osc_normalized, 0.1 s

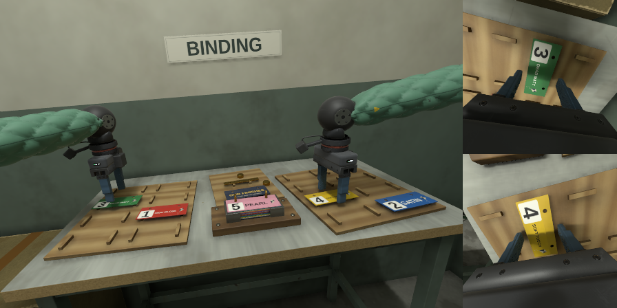R 605 -283 34, 0 0 -100, 99 -15 0, 69. L 879 271 54, 0 0 -100, 96 -29 0, 69. Camera 201 147 331, 89 -33 -30, -37 -93 -7

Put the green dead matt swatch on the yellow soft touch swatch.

[0.001, 0.000, -0.013, 0.000, 0.000, 0.000, -0.26, 0.000, 0.000, 0.000, 0.000, 0.000, 0.000, -0.26]
